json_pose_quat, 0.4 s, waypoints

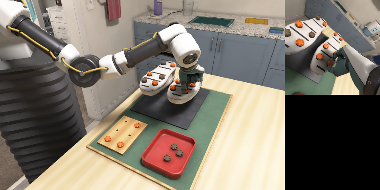R 587 -338 1016, -1 0 -100, 68 73 -1, 9, tips 15 30 124, 16 64 125, 6 44 70, -10 40 63, -21 39 56. Base. Camera 258 -942 1445, 21 80 -56, 96 -27 -4
{"arm": {"position": [0.587, -0.338, 1.016], "rotation": [0.002, -0.368, -0.930, 0.003], "gripper": 0.009, "thumb": [0.015, 0.030, 0.124], "index": [0.016, 0.064, 0.125], "middle": [0.006, 0.044, 0.070], "ring": [-0.010, 0.040, 0.063], "little": [-0.021, 0.039, 0.056]}, "base": [0.000, 0.000, 0.000]}

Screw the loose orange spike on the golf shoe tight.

{"arm": {"position": [0.586, -0.337, 1.016], "rotation": [0.004, -0.725, -0.689, 0.002], "gripper": 0.000, "thumb": [0.017, 0.045, 0.120], "index": [0.018, 0.049, 0.121], "middle": [0.006, 0.044, 0.066], "ring": [-0.010, 0.041, 0.058], "little": [-0.021, 0.040, 0.053]}}
